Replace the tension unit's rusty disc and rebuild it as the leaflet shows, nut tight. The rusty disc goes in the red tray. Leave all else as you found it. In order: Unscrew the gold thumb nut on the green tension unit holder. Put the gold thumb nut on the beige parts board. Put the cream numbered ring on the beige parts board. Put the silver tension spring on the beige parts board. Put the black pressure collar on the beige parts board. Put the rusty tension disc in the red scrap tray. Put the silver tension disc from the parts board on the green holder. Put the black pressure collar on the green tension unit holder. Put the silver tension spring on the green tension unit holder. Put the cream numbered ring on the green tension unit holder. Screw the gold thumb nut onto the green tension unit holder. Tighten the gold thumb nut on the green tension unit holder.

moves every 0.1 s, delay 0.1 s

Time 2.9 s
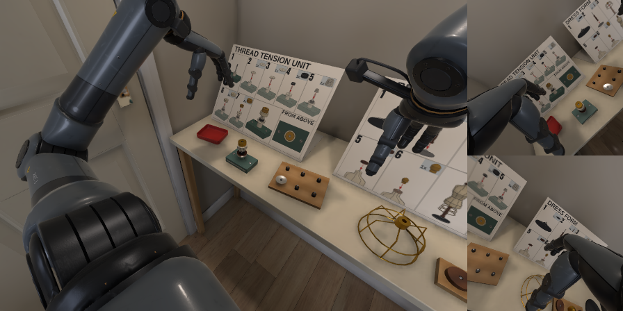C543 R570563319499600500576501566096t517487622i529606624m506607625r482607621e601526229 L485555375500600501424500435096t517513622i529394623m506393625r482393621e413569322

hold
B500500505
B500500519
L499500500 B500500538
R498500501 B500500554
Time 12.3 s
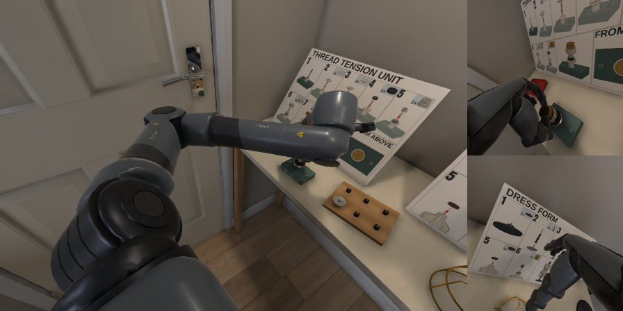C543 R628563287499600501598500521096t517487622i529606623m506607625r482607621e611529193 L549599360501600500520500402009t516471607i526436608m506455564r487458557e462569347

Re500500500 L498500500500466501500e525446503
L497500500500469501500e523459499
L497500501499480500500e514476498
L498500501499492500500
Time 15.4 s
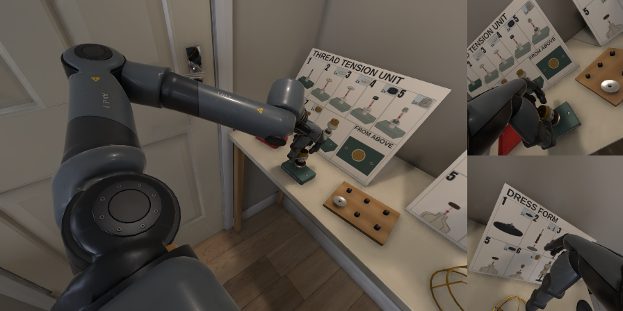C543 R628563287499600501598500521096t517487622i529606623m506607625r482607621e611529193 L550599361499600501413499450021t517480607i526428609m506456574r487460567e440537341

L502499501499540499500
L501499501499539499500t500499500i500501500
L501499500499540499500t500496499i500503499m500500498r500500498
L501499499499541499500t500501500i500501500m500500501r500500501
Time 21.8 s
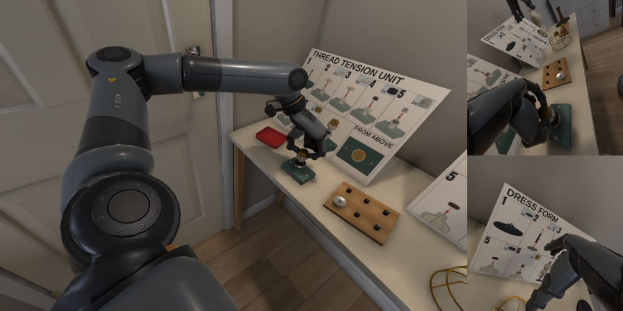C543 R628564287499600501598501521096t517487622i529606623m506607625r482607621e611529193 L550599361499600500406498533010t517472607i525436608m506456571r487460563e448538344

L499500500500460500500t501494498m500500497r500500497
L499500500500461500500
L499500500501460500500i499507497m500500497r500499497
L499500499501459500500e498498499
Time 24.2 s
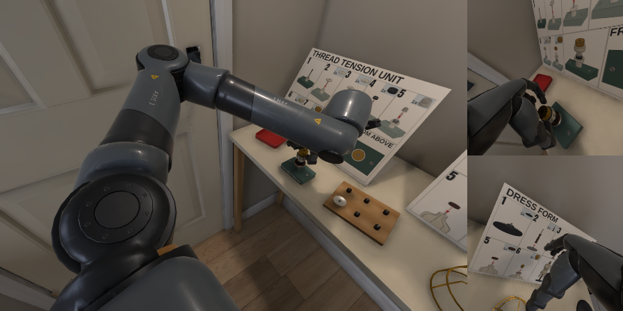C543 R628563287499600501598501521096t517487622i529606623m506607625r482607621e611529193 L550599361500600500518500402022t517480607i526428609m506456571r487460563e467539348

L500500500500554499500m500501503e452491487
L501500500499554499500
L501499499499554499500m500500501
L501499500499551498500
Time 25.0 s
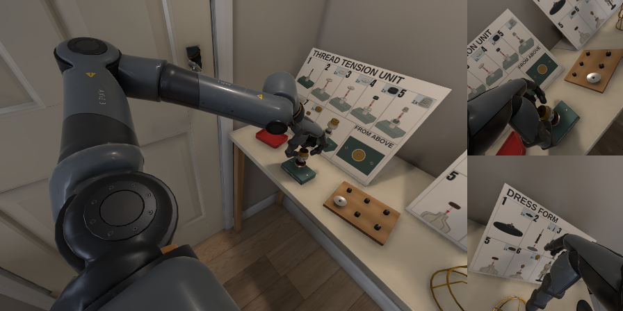C543 R628563287499600501598500521096t517487622i529606623m506607625r482607621e611529193 L550599361499600501403499476022t517480607i526428609m506456575r487459566e440534340

L501499500499539500500i500501500m500500501
L501499499499542500500t500497500i500502500m500500499r500500499
L502499499499545499500t500498500i500502500m500500499r500500501
L501499499499549499500r500500501
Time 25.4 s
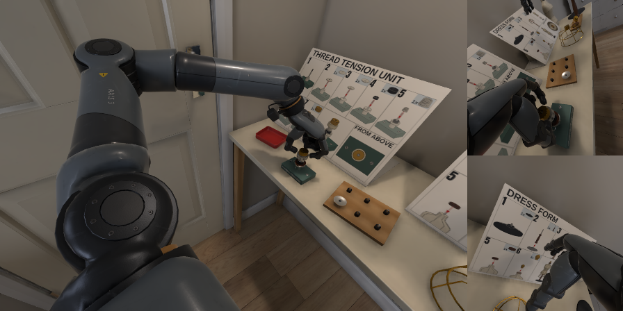C543 R628563287499600501598500521096t517487622i529606623m506607625r482607621e611529193 L550599361499600501406499535018t517478608i526431609m506456575r487459566e446535342

L501499499499550500500t500497499i500504499m500500498r500500498
L500500499499539500500t500496500i500505500m500500501r500501500
L500500499499526501500m500500501
L500500499500515501500t500502500i500504501r500500501
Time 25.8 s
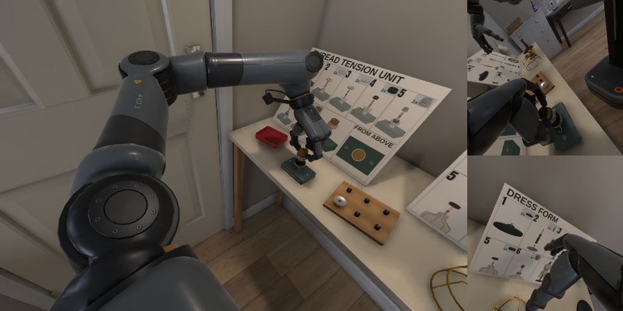C543 R628563287499600501598500521096t517487622i529606623m506607625r482607621e611529193 L551598360501600500446501584013t518475608i526435608m506456574r487460566e459541347

Lt500500499i501500500
L500500500500491501500t500497499i500502499m500500499r500499499
L499500500500476501500t501494498i500504497m500500497r500500497
L499500500501461501500t501493498r500500497
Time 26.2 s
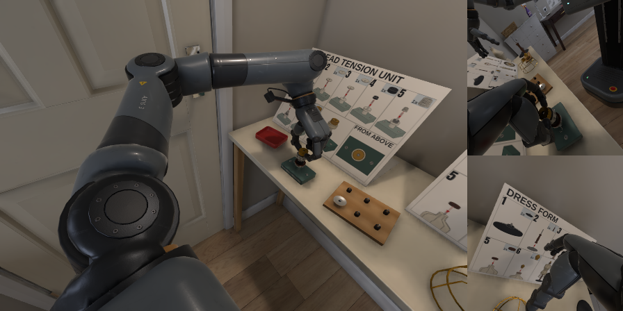C543 R628563287499600501598501521096t517487622i529606623m506607625r482607621e611529193 L551598360500600500444500583012t517475607i525437608m506456574r487459566e462542348

L499500500501451501500t501493498i500506498m500500497r500500497e460483487
L499500500500451500500m500500497r500500497
L499501499500455500500m500500497r500500497
L499501499501457500500m500500497r500500497
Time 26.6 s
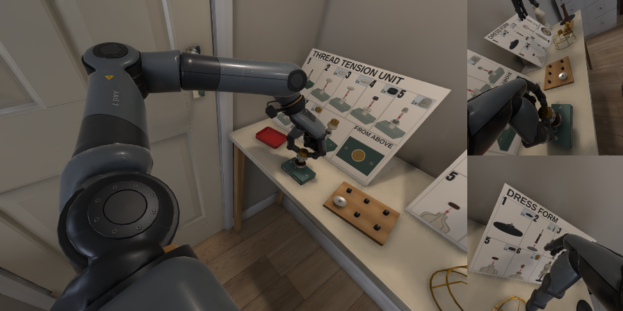C543 R628563287499600501598500521096t517487622i529606623m506607625r482607621e611529194 L551599361499600500404499529010t517473607i525437608m506456570r487460562e448537344

L499501499501460500500m500500497r500500497
L499501499500461500500
L499501498500460500500m500500497r500499498
L499500498501459500500
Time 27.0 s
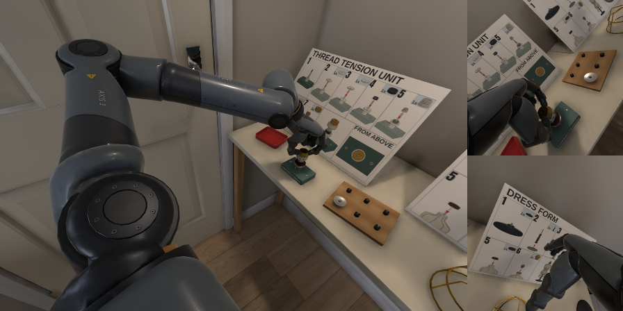C543 R628563287499600501598501521096t517487622i529606623m506607625r482607621e611529193 L550598361499600500405499468010t517473607i525437609m506456567r487460558e440535340

L499501499501457500500
L499501499501452500500m500499498r500499499e520504510
L498501499501448501500
L499501499501446501500
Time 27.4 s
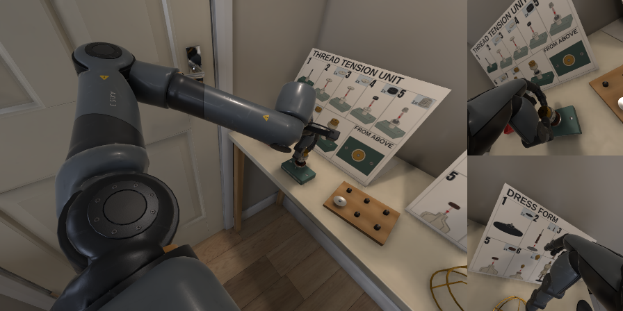C543 R628563287499600501598500521096t517487622i529606623m506607625r482607621e611529193 L550598361500600500447500415010t517472607i525436609m506455564r487458557e444536342

L499500499501445501500
L498500499501445501500e551505510
L499500499501450501500t501497499i500505498
L499500499501459502500t500499500i500501500e538500502
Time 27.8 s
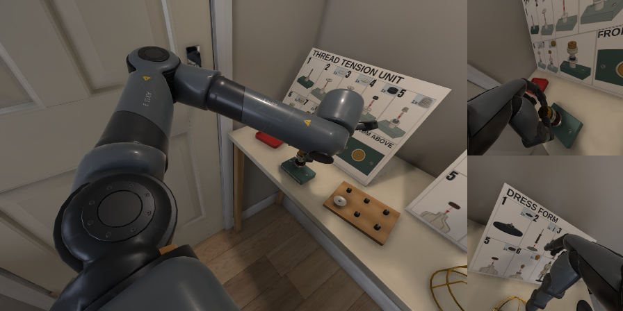C543 R628563287499600501598500521096t517487622i529606623m506607625r482607621e611529193 L549598361501600500525500403010t518472607i525436609m506455563r487458557e463539347

L499500499500472501500t500501500i500499500e526493499
L499500500500486501500t499502500i500498500
L499500500t499502500i500498500
Lt500503500i500497500
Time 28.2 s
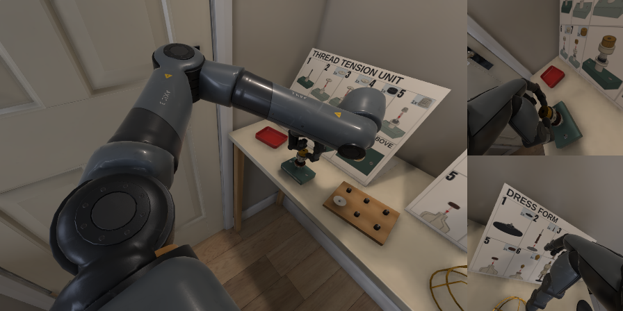C543 R628563287499600501598500521096t517487622i529606623m506607625r482607621e611529193 L549598360500600500557500418013t517474608i526435609m506455563r487458557e474538348

hold
L500500500500504500500t500503500i500496500m500500501r500500501
L500500501500514500500t500503500i500495500m500501505r500501505
R500499499 L500500501500526499500m500502507r500502506
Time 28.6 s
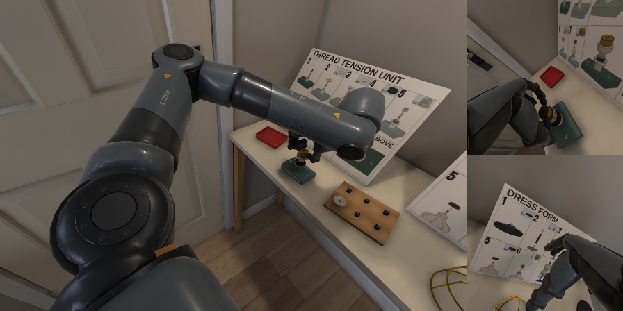C543 R628563287499600501598501521096t517487622i529606623m506607625r482607621e611529193 L549598360499600500553500415018t517477608i526431609m506455564r487458557e474538348

L500500501499540499500m500501508r500502506
L500499500499550499500m500500506r500501505
L500499499499553499500e451493490
L501499500500555499500m500500502r500500502
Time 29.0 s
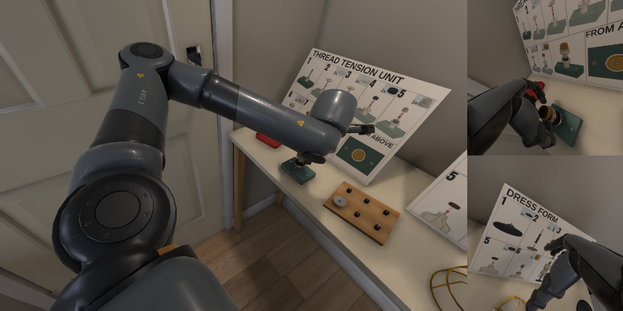C543 R628563287499600501598501521096t517487622i529606623m506607625r482607621e611529193 L550599361499600500493500400021t517479608i526428609m506457573r487460565e460537347

L501500500500555499500
L501500499499553498500m500500501r500500501
L501499500499548498500
L500499501499543499500t500499500i500501500
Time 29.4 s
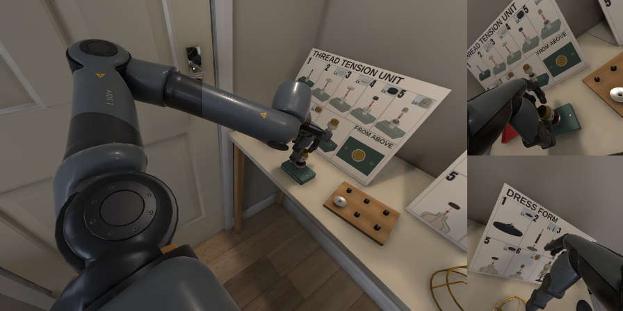C543 R628563287499600501598501521096t517487622i529606623m506607625r482607621e611529193 L550599361499600500423499437021t517479608i526428609m506457575r487460566e443535341

R500500500 L500500501499541499500t500498500
L501499501499539499500t501496499i500504499m500500498r500500498
L501499501499539499500t500499500i500501500m500499500r500499500
L501499500499539499500i500501500m500500501
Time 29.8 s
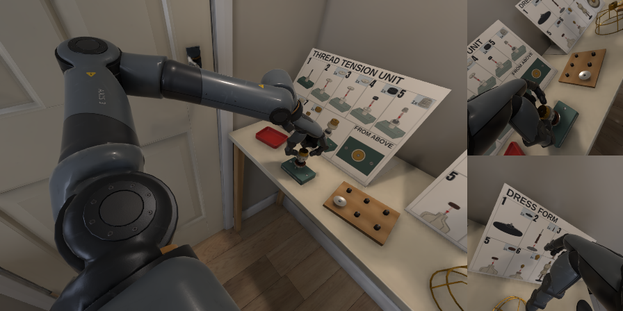C543 R628563287499600501598500521096t517487622i529606623m506607625r482607621e611529193 L550599361499600500400499493017t518477607i526430609m506456574r487460566e440534340

L501499500499540500500i500501500m500500501r500500501
L501499499499544500500t500501500i500501500
L501499499499549500500t500499500i500501500
L501499499499548500500t500496499i500503499m500500498r500500498
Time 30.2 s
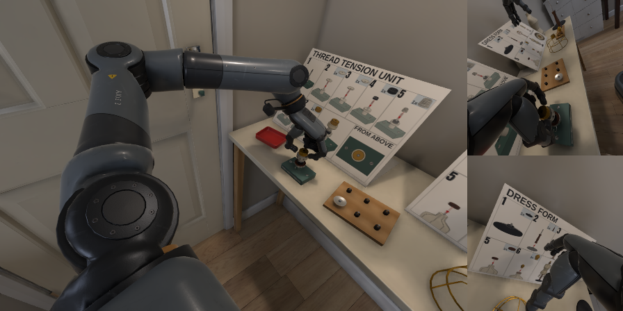C543 R628563287499600501598500521096t517487622i529606623m506607625r482607621e611529193 L550599361500600501416499554018t517478608i526431609m506456575r487460567e449537344

L501500499499538500500t500497500i500503500m500500501r500500501
R500500500 L500500499499525500500t500496500i500504500m500500501r500500501
L499500499500514501500t500502501i500504501m500500501r500500501
L499500500500504501500t500502500i500504500
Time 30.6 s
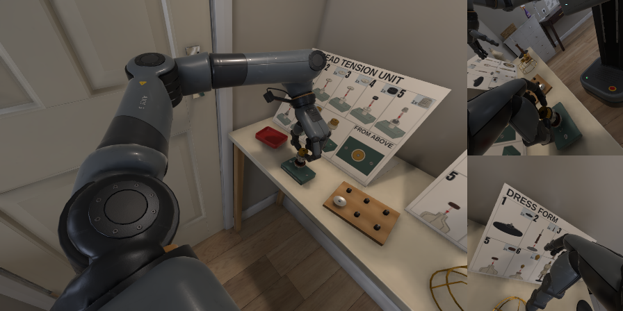C543 R628563287499600501598500521096t517487622i529606623m506607625r482607621e611529193 L550598360501600500452500588013t517474608i526435609m506456575r487460567e462542348

L500500500500489501500t500501500i500499500e492494498
L500500500500474501500t500497499i500502499m500500499r500500499
L499500501501460500500t501494498i500504498m500500497r500500497
L499500501501451500500t501492498i500506498
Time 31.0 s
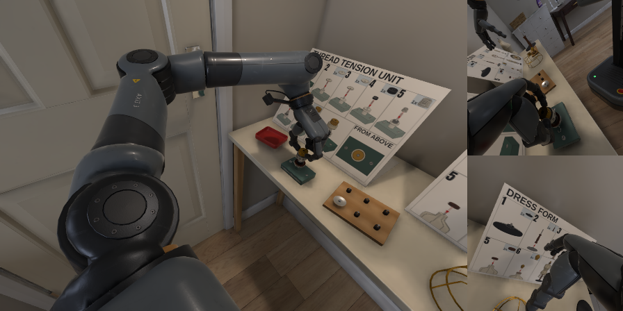C543 R628563287499600501598501521096t517487622i529606623m506607625r482607621e611529193 L551599361499600500432499573012t517475607i525436608m506456575r487460566e459540347

L499500500501452500500m500500497r500500497
L499500501500454500500i499507497m500500497r500500497
L499500501500458500500m500500497r500500497
L499500500501460500500m500500497r500500497
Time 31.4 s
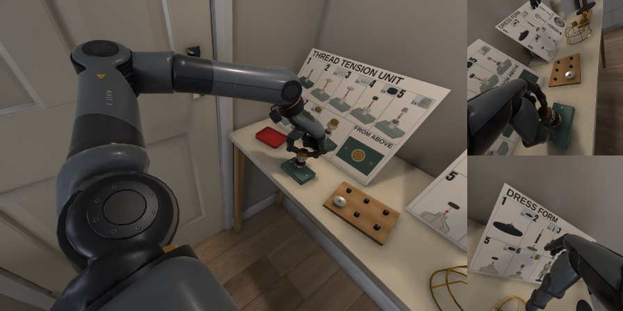C543 R628563287499600501598501521096t517487622i529606623m506607625r482607621e611529193 L550599361499600500401499511010t517472607i525436609m506456570r487460562e444536342

L498500500501461500500m500500497r500500497
L499500500500460499500m500500497
L499500500501459499500m500500497r500499497e502500501
L498500500501456500500
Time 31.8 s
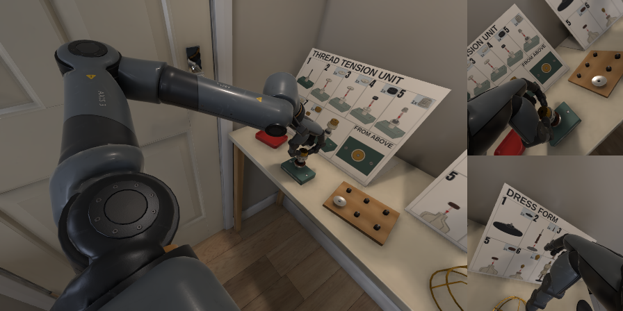C543 R628563287499600501598501521096t517487622i529606623m506607625r482607621e611529193 L550599361500600499412500453010t517472607i525436609m506456567r487460559e439535340

L498500500501451501500m500500497
L498500500501447501500m500499498r500499499
L497500500501445501500e541506515
L497500500501445501500
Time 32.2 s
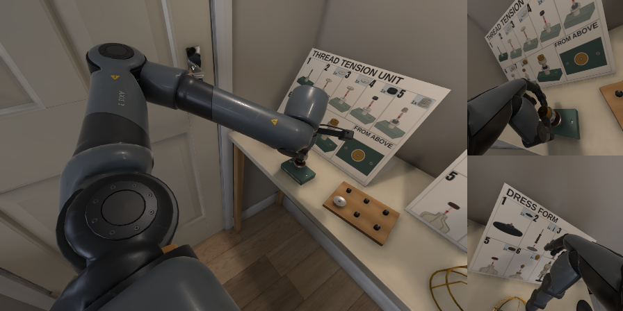C543 R628563287499600501598500521096t517487622i529606623m506607625r482607621e611529193 L550599361500600500467500406010t518472607i526436609m506455564r487458557e448537344

L498500500501446501500
L498500500501451501500t500497499i500505498e545503505
L498500500500462501500t500499500i500501500
L498499500500474501500t500501500i500499500e522499500
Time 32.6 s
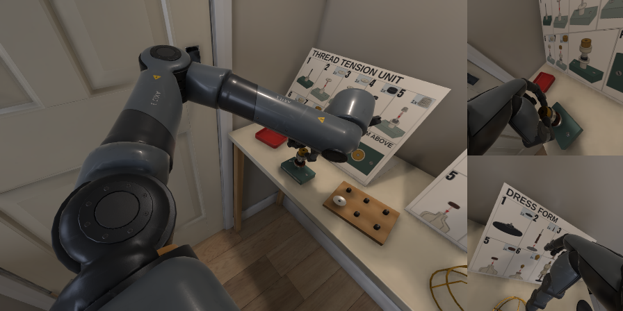C543 R628563287499600501598501521096t517487622i529606623m506607625r482607621e611529193 L549598361500600500542500409011t518473608i525437609m506455564r487458557e468539348

L498500500500487501500t500501500i500498500
Lt499502500i500497500
L499500500t499503500i500496500
hold
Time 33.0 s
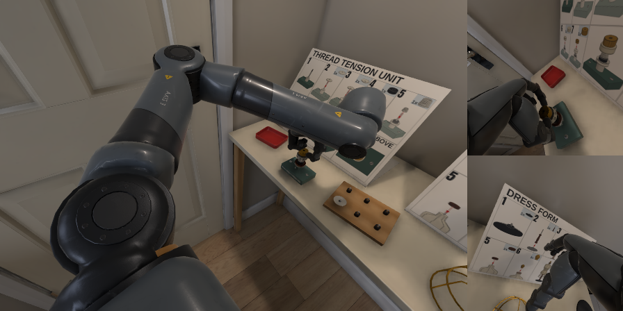C543 R628563287499600501598500521096t517487622i529606623m506607625r482607621e611529193 L549598360499600500557500418014t518475608i526434609m506455564r487458557e475539348

R500500499 L501500500500505499500t500504499i501496500m500500501r500500501
L501500500500516499500t500505499i501496500m500501505r500501505
L500500500500528499500t499502500m500502507r500502506
L500500500500541499500m500501507r500502506e464494497
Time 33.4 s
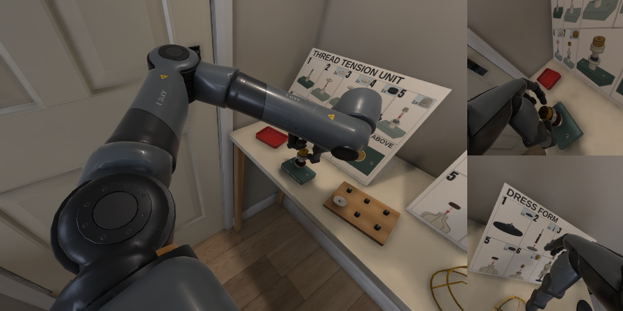C543 R628563287499600501598501521096t517487622i529606623m506607625r482607621e611529193 L549598361500600500543500410021t518480607i526429609m506456567r487459560e472539348

L500500500499550499500m500500506r500501505
L501499500499554499500r500500504
L501500500500555499500m500499503
L501500500500555499500
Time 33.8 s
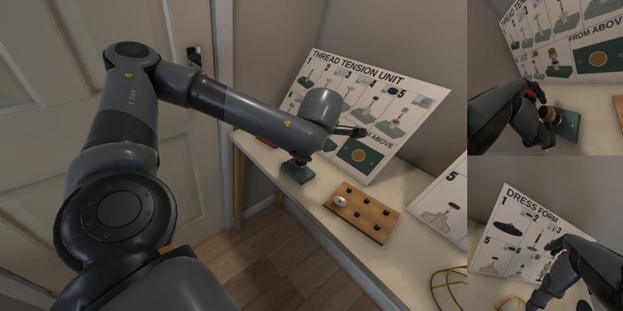C543 R628563287499600501598501521096t517487622i529606623m506607625r482607621e611529193 L550599361499600500470499405021t517480608i526428609m506457574r487460566e454537346

L501499499499553499500m500500501
L501499500499548498500
L501499501499543498500t500499500i500501500
R500500501 L500499501499540499500t501498499i500502499
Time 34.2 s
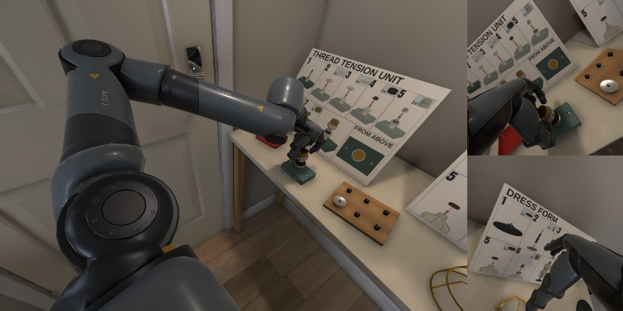C543 R628563287499600501598500521096t517487622i529606623m506607625r482607621e611529193 L550599361499600500412499452021t517480608i526428609m506456575r487460566e441535340

L500499501499539499500t500499500i500501500e504494500
L501499501499539499500t500499500i500501500
L501498500500540499500i500501500
L501499499500542500500t500499500e522510512
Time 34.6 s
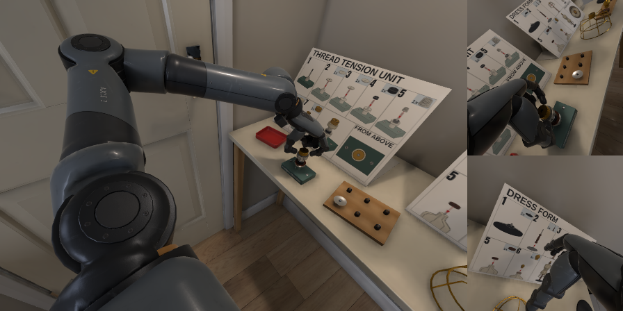C543 R628563287499600501598500521096t517487622i529606623m506607625r482607621e611529193 L550598361500600500400500509019t517478608i526430609m506456575r487460566e442533340

L501499499499546500500t501496499i500504499m500500498r500500499
L501500499498550500500t500500499i500500501m500499500r500500501
L501500499499547500500t500498500i500502500m500500499r500500499
L501500499499535500500t500500501m500500501r500500501
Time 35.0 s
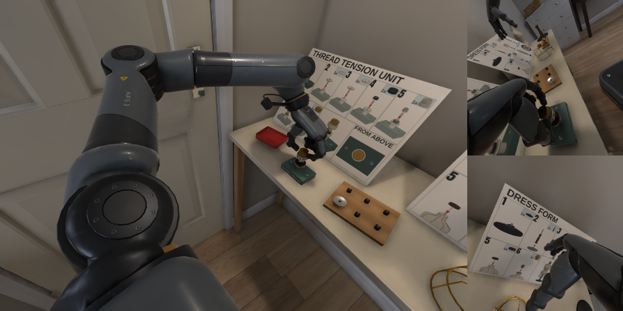C543 R628563287499600501598500521096t517487622i529606623m506607625r482607621e611529193 L550598361501600501430500571016t518476607i526432609m506456574r487460566e454538346

L500499499499523500500t500494501i500505500
L499499499500513501500t500496500
L500500500500501501500t500496500i500505501
L501500500500486501500t500501499i500500499
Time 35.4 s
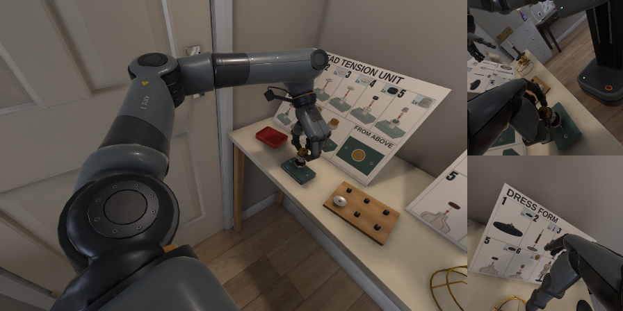C543 R628563287499600501598500521096t517487622i529606623m506607625r482607621e611529193 L550598361500600500454500589011t517473608i526436609m506456575r487460567e463542348

L500500500500471501500t500499499i500502499m500500499r500500498e475489494
L499501500500457500500t501496498i500504497m500500497r500500497
L499500500501451500500t501495498i500505498
L498500501501453500500t501495498m500500497r500500497
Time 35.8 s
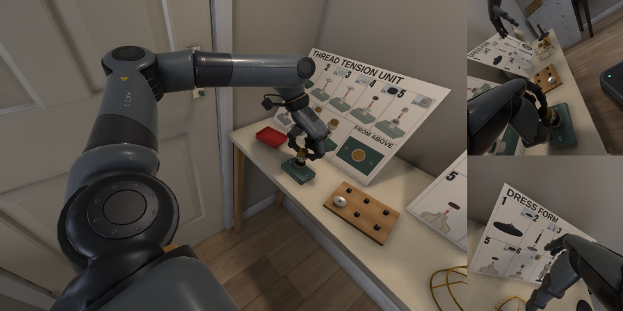C543 R628563287499600501598501521096t517487622i529606623m506607625r482607621e611529193 L550599361500600500417500556010t517473607i525436608m506456573r487460565e454539346

L499500501500455500500t501494498i500507497m500500497r500500497
L499500500500458500500m500500497r500500497
L498500500501460500500m500500497r500500497
L499500500501461500500m500500497r500500497
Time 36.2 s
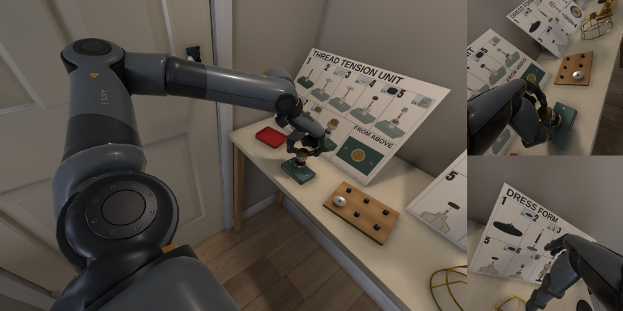C543 R628563287499600501598501521096t517487622i529606623m506607625r482607621e611529193 L550598361499600500400499494010t517472607i526436609m506456569r487460561e442535341

L499500500500460500500m500500497
L498499500500459500500m500500497r500499498
L498500500501455500500e512502506
L498500500501450501500m500499498r500499498
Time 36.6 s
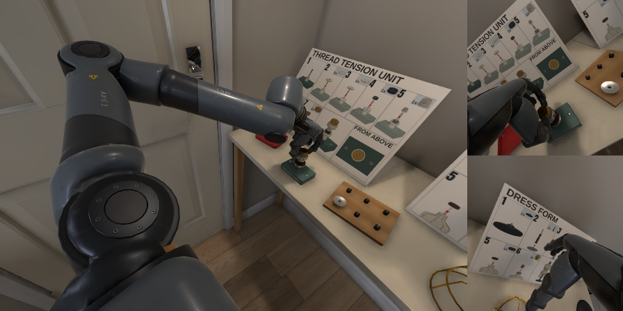C543 R628563287499600500598501521096t517487622i529606623m506607625r482607621e611529193 L550598361500600499422499437010t517472607i526436609m506456566r487459558e440535340

L498499500501447501500
L497500500501445501500
L497500500501445501500m500500499r500499499e548506513
L497499500501446502500
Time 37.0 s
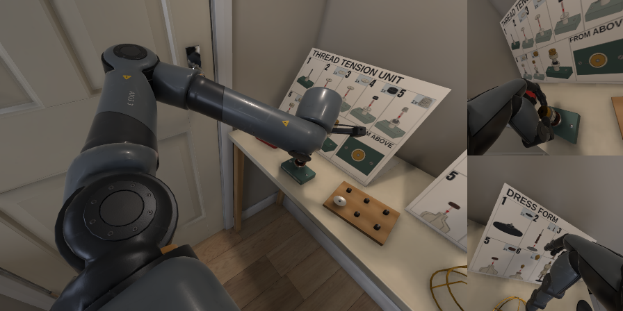C543 R628563287499600500598500521096t517487622i529606623m506607625r482607621e611529193 L550598361501600499491499400010t518472607i526436609m506455564r487458557e453538345

L498499500501452502500t500497499i500504499
L498499499501463501500t499500500i500499500m500500501r500501501e532503502
L498499499500477501500t500501500e520495499
L498500500500490501500t500502500i500497500
